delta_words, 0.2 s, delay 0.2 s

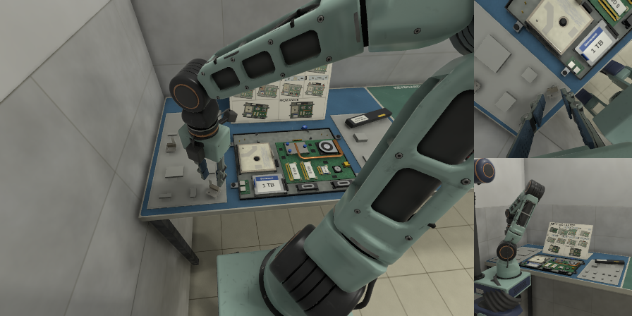R -69 463 297, 0 100 0, 89 0 -45, 40. Base. Head -6 52. Camera 1398, 0 79 62, 100 0 0

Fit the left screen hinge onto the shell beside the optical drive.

R left 1 down 16 away 1 tipaway 0
